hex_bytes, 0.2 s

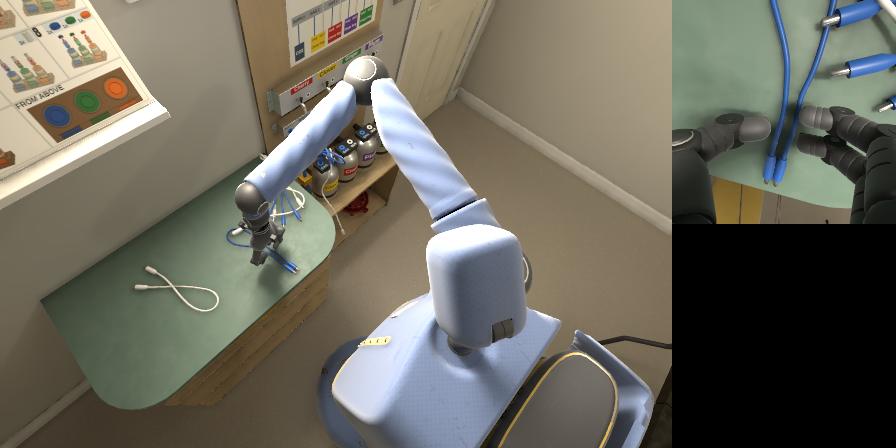R -186 1109 489, 1 100 0, 44 -1 90, 26, tips 0 -25 158, 15 23 160, -15 24 160. Base. Camera 1950, 4 88 48, 100 -5 0

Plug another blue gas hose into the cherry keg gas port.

8528078CF8167F67DBD768008008008008008008007F2801800800800
